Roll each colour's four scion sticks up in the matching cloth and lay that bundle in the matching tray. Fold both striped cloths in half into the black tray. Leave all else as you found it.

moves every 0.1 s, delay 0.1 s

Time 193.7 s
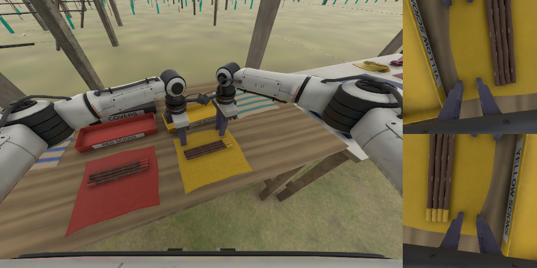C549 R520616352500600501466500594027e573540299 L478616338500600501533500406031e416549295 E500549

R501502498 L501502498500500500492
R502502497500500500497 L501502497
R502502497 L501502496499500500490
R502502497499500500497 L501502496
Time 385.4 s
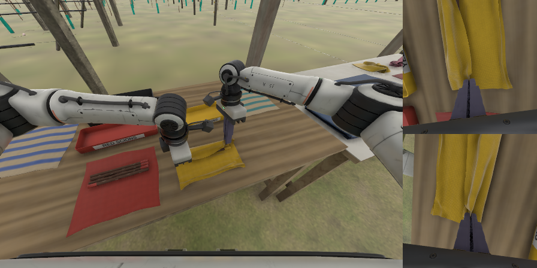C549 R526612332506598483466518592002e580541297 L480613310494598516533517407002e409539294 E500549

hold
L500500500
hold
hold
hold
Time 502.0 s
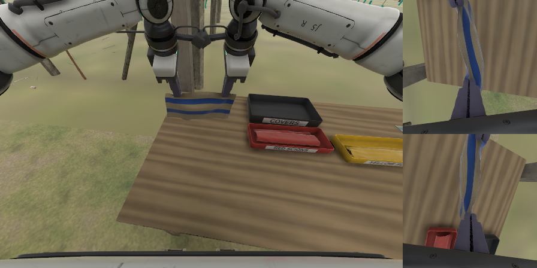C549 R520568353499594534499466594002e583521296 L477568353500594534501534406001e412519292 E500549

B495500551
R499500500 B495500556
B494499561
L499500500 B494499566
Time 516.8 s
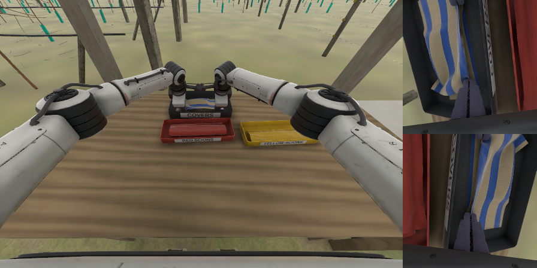C549 R519614390499591541500459591002e559545300 L475614390500591541501541409001e435545299 E500549

hold
hold
R501489503503500500500 L500488503502500501500
R501477506505500500500 L500477506505500500500
R501473508506500500500 L501473508506500500500
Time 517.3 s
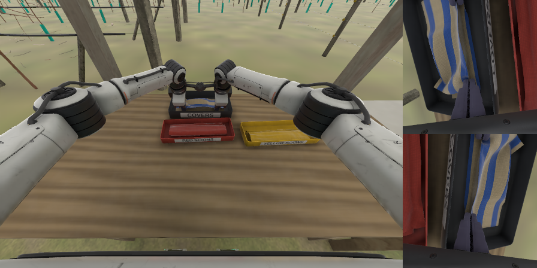C549 R519608392499589545500455589002e562543300 L475608392500589545500545411001e433543299 E500549

R500474510506500500500 L500475510506500500500
R501476511506500500500 L501476511506500500500
R501477512507500500500 L501476512507500500500e498488501
R501476514508500499500 L501476514508500500500e499489501
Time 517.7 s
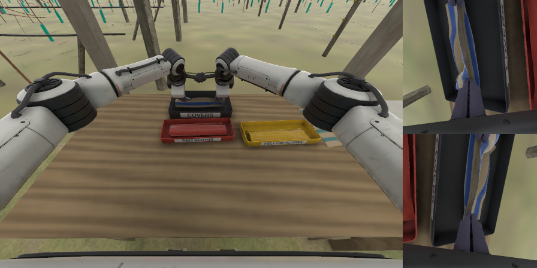C549 R519599396499585553500447585002e564539300 L476599396500585553500553415001e432539299 E500549

R500475517509500500500 L500475516509500500500e499491501
R500476519509500500500 L500476519509500500500e501493500
R500477520509500500500 L500477520509500500500e503494500
R500481520509500500500 L500482520509500500500e504497500
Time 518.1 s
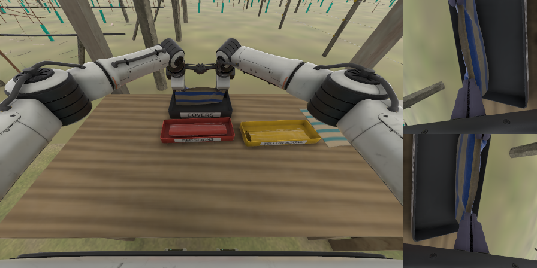C549 R519587405499576565500435576002e563535300 L476587405500576565500565424001e433535300 E500549

R500487519509500500500 L499486520510500500500e503499501
R500492519509500500500 L500491519509500501500
R500495518509500500500 L500495517508500501500
R500496517509500500500 L500497517508500500500
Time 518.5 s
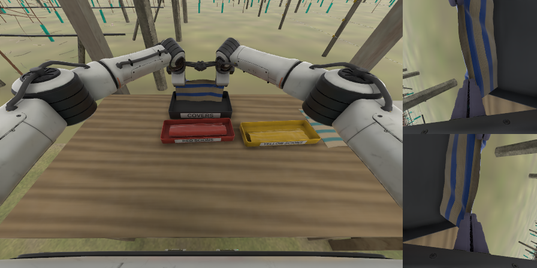C549 R519584413499567574500426567002e561536300 L476584413499567574500574433001e435536300 E500549

R500496517509500500500 L500497517509500500500
R500497516508501500500 L500496516509500500500
R500497515507500500500 L499497515508500500500
R500498509505500500500 L499499509505500500500
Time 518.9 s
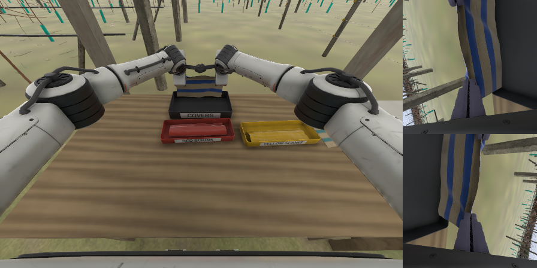C549 R519582420499558581500419558002e557538300 L476582420500558581500581442001e438538300 E500549

hold
L500499500
hold
hold
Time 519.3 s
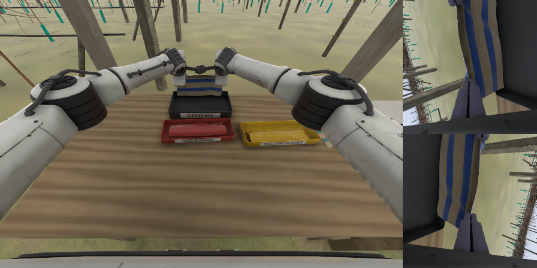C549 R519582420499557582500418557002e557539300 L476582420500557582500582443001e438539300 E500549

hold
hold
hold
hold
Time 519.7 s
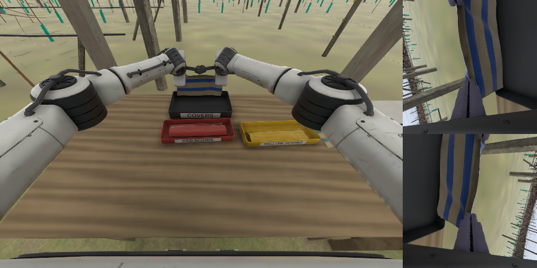C549 R519582420499558582500418558002e557539300 L476582420500557582500582443001e438539300 E500549

hold
R500505500499500500500 L500505500499500500500
R500510499 L500510499498500500500
R500512499498500500500 L499512499498499500500
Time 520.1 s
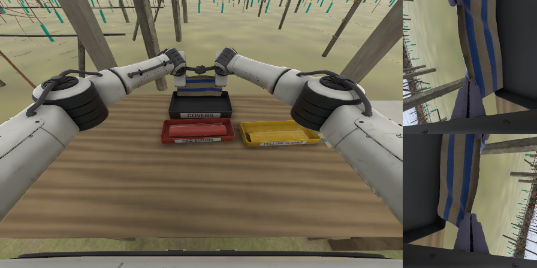C549 R519584420499558581500419558002e557539300 L476584420500559581500581441001e439540300 E500549

R500510498497500500500 L499510498498499500500
R500508495496500500500 L499509495496500500500
R501508492495500500500 L500508492494500500500
R501508489494500500500 L500507489494500500500
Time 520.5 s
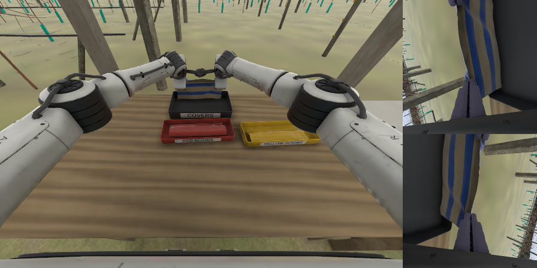C549 R519588418499563578500422563002e556540300 L476588418500563577500577437001e440540300 E500549

R501507487494500499500 L500507487494500500500
R499506486494500500500 L499506487494500500500
R500506486494500500500 L500506486494500500500
R501507486494500500500 L500508485494500500500
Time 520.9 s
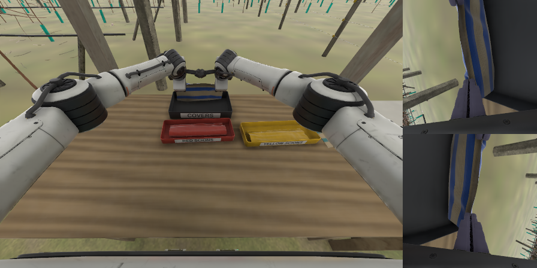C549 R519592412499570571500429570002e559540300 L476591412500570571500571430001e437540300 E500549

R500508485494500500500 L499509485494500500500
R500510484492501500500 L500510484493500500500
R500512483491501500500 L500512483491500500500
R500513483491500500500 L500513483491500500500e500497501
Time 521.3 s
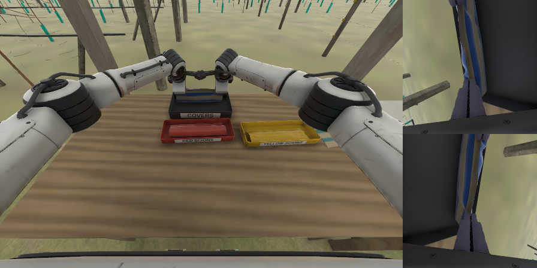C549 R519596405500577563500437577002e561539300 L476596405500577563500563423001e434540299 E500549

R500514483491500500500 L500513483491500500500
R500513484491500500500 L500512484491500501500
R500512485492500499500 L500512485491500500500
R500513485492500500500 L500513485492499500500
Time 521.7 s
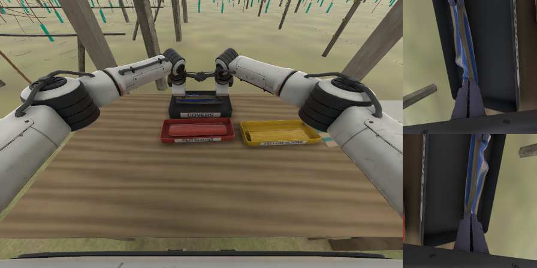C549 R519601398500585553500447585002e561540300 L476601397500585553500553415001e434540300 E500549

R500513486491500500500 L499513486492500500500
R501513487492500500500 L500513486491500500500
R500512488493500500500 L500512488492500500500
R501507492495500500500 L500508493
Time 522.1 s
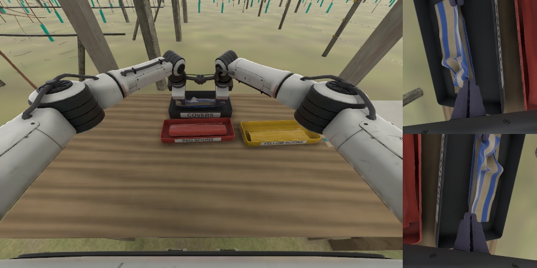C549 R519607391499591541500459591002e560542300 L476607391500591541500541409001e436541299 E500549

L500502498
hold
hold
L500500500499500500500
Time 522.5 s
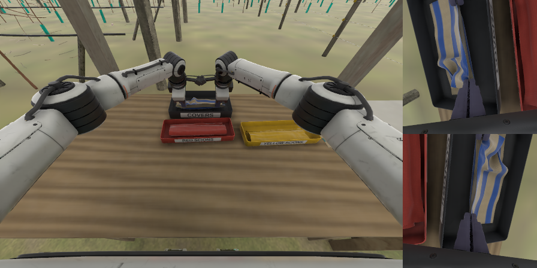C549 R519607391499591541500459591002e559542300 L476607391500591541500541409001e436541299 E500549

R500501499 L500501499
R500503496498500500500 L500503495498500500500
R500506492496500500500 L499505492497500501500
R500507491496500500500 L499506492496500500500
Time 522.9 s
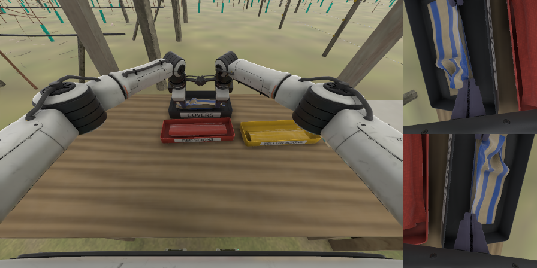C549 R519609389499593537500463593002e559542300 L476609389500593538500538407001e437542299 E500549

R500507492496500500500 L500507492496500500500
R501506493497500500500 L500507493496500500500
R500506494497500499500 L500507494
R500507495 L500507495498500500500
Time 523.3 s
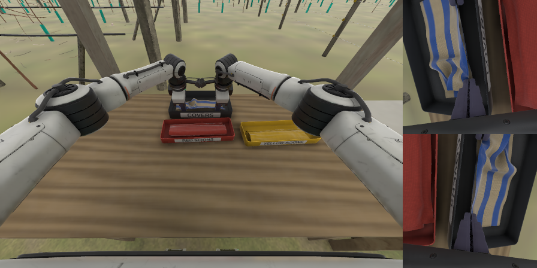C549 R519611386500594534500466594002e559543300 L476611386500594534500534406001e437543299 E500549

R500506496499500500500 L499506496
R501503498
L500501499
R500500500
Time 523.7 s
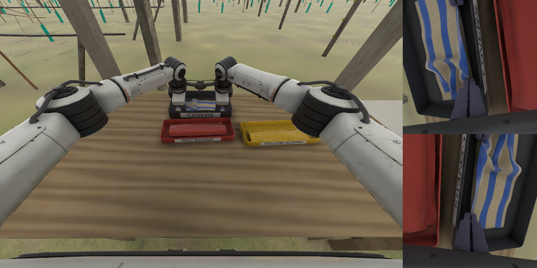C549 R519613385500594533500467594002e560544300 L476613385500594533500533406001e436544299 E500549

hold
R500500500500500500510 L500500500500500500510
R500500501500500500505 L500499501500500500505
R500500502500500500507 L500499502500500500507
R500499502501500500500 L500499502501500500500
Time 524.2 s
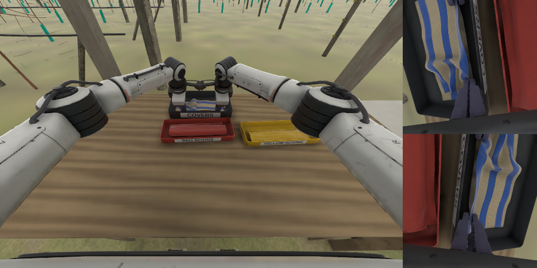C549 R519613386500594533500467594012e559544300 L476613385500594533500533406011e437544299 E500549

L500499502
R500498501 L500498501
R500497501501500500511 L501497501501500500508
R500495501 L500495501
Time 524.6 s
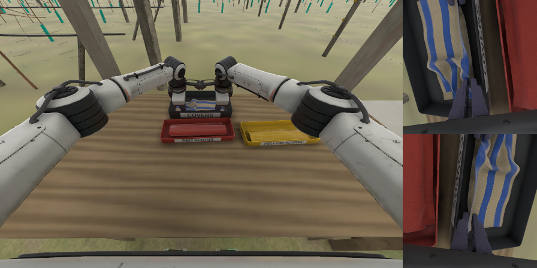C549 R519612386500594534500466594015e560543300 L476612386500594534500534406015e436543299 E500549

R500492500501500500503 L499492500501500500503
R500487500501500500500 L500487500501500500500
R500483500501500500500 L500483500501500500500
R500480499501500500500 L500480499501500500500
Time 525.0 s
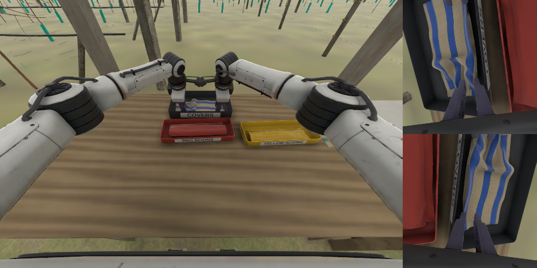C549 R519607386500593536500464593018e562541300 L476607386500593536500536407018e434541299 E500549

R500477498501500500504 L500477498501500500504
R500473497501500500500 L501473497501500500500e493483500
R500473497501500500500 L500473497501500500500
R500484498 L499483498
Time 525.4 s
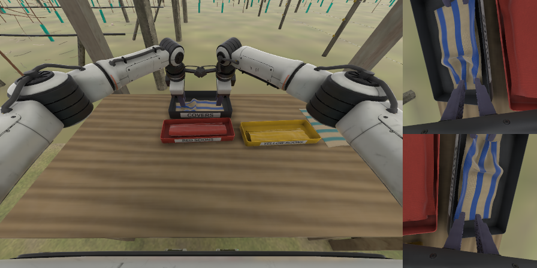C549 R519596385500593538500462593022e565535300 L476595385500593538500538407022e431535299 E500549

R500495499
hold
hold
L499504514503500500493
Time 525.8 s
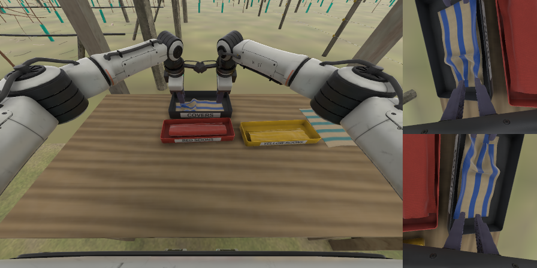C549 R519594385500593537500463593022e565535300 L476594385500593537500537407022e431534299 E500549

L496509527507500500487
L496512530508500500500
L496511528508500500478
R500500500 L497511523507500500500
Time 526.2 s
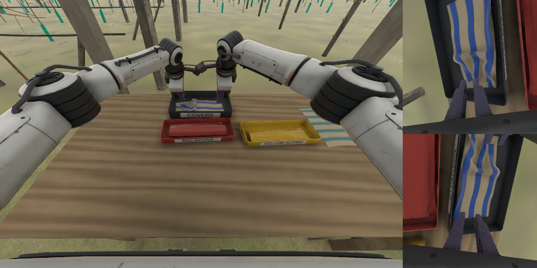C549 R519594385500593537500463593022e565535300 L474598397500588547500547412000e437538300 E500549

L497512520507500500500
L498513516507500500500
L498514513506500501500
L499515511505500500500
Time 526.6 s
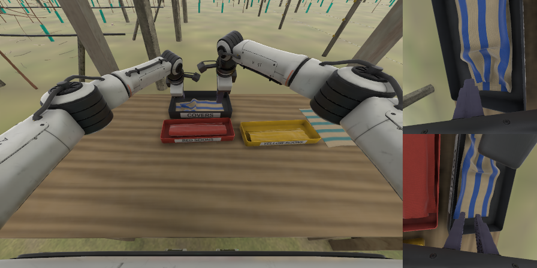C549 R519594385500593537500463593022e565535300 L473604404500584555500555416000e441543299 E500549

L499516509505500500500
L498515507505500500500
L499513505504500500500
L500510503503500500500
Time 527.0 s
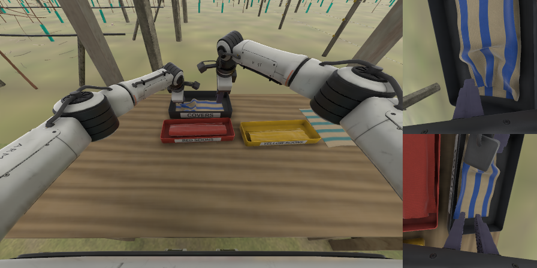C549 R519594385500593537500463593022e565535300 L472611407500580560500560420000e442547299 E500549

L500509501
L499507501
L500506501
L501505500
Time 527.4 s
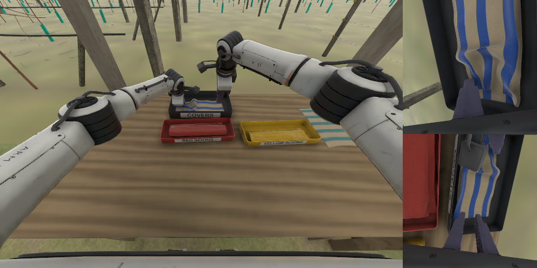C549 R519594385500593537500463593022e565535300 L472614408500579561500561421000e443549298 E500549

L500503499
L500503499
hold
hold
L499501500500500500500
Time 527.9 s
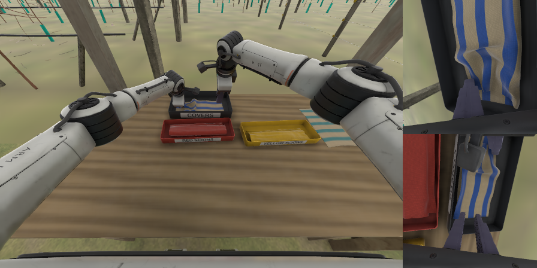C549 R519594385500593537500463593022e565535300 L473615408500579562500562421000e443549299 E500549

hold
L498500501501500500500
L498500502
L497501503501499500500
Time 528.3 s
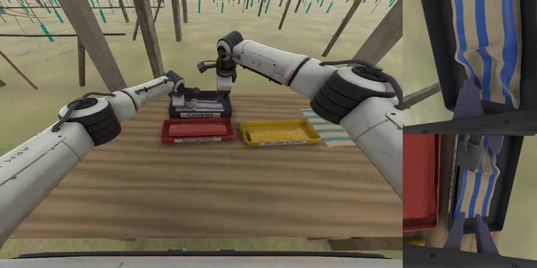C549 R519594385500593537500463593022e565535300 L472614408500578563500563422000e441549298 E500549

L497500503502500500500
L496500503502500500500
L495500503502500500500
L495500504
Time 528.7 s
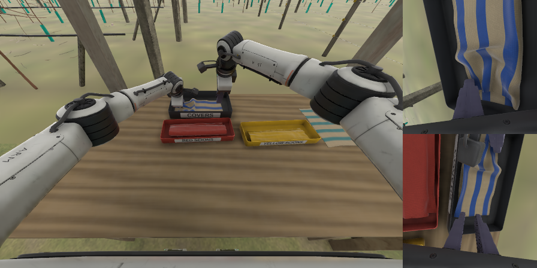C549 R519594385500593537500463593022e565535300 L471614409500576565500565424000e440550298 E500549

L494501504502500500500
L494501504
L493500505501500500500
L496501503501500500500
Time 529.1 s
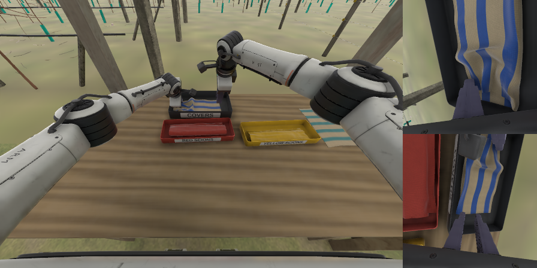C549 R519594385500593537500463593022e565535300 L468614411500575566500566425000e439550298 E500549

hold
hold
hold
R497505514504500500493
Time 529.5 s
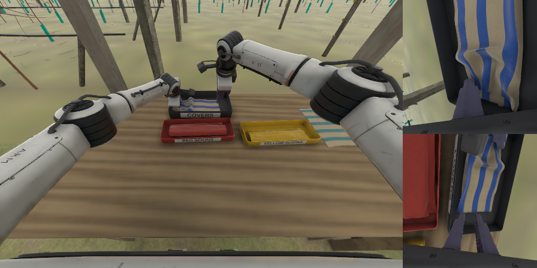C549 R519594385500593537500463593022e565535300 L467614412500574567500567426000e439551298 E500549

R495509528508500500487
R494512530510500500500 L500500501
R495511528511500500478
R496511525510500500500
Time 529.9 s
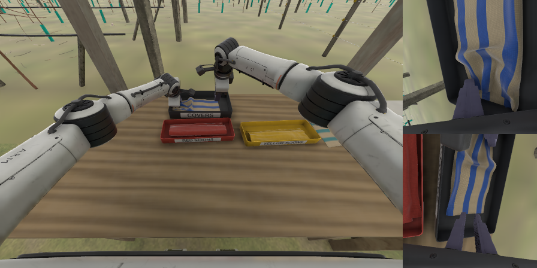C549 R517598395500588548500452588000e558538300 L467614412499574567500567426000e439551298 E500549

R496511521510500500500
R496512517509500500500
R497514513506500500500
R497515511505500500500
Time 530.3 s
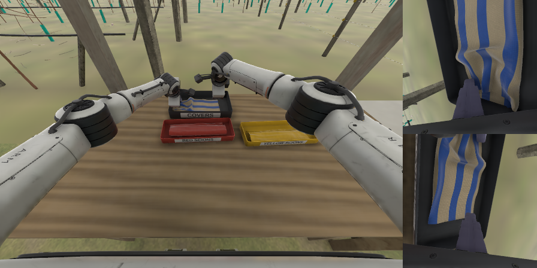C549 R516604404500581559500441581000e553543300 L467614412499574567500567426000e439551298 E500549

R497516510506500500500
R499514509506500500500
R499513506505500500500
R499510503
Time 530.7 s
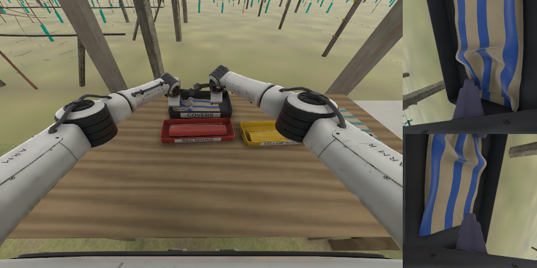C549 R515610408500576565500435576000e550548299 L467614412499574567500567426000e439551298 E500549

R500510501501500500500
R500508501501500500500
R500507500
R500505500
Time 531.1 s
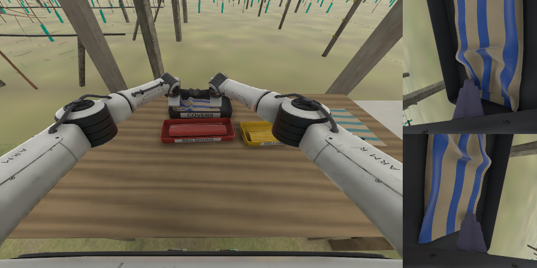C549 R515614409500574567500433574000e549550298 L467614412499574567500567426000e439551298 E500549

hold
R501502499
R503502499
R506501500
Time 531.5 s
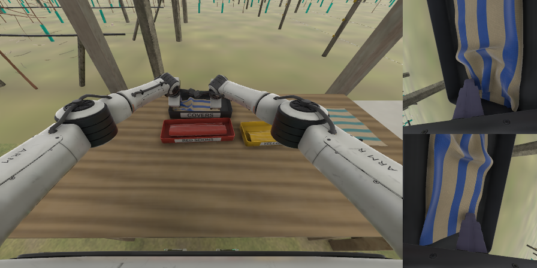C549 R515615409499574567500433574000e550550298 L467614412499574567500567426000e439551298 E500549

R508501500
R509501500
R510501500
R511501500
